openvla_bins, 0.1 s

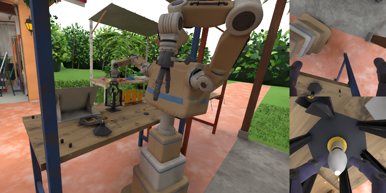R -320 -20 1411, -9 97 24, -100 -8 -4, 41, tips 0 -29 145, 0 28 147. L 66 -13 514, -9 97 24, -40 19 -90, 126, tips 0 75 146, 0 -74 147. Base. Camera 515, 9 -97 -24

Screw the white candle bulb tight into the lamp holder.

128 128 128 132 87 118 82 128 128 129 128 128 128 128 128 128 128 128 128 255 128 128 128 128 128 128 128 128 128
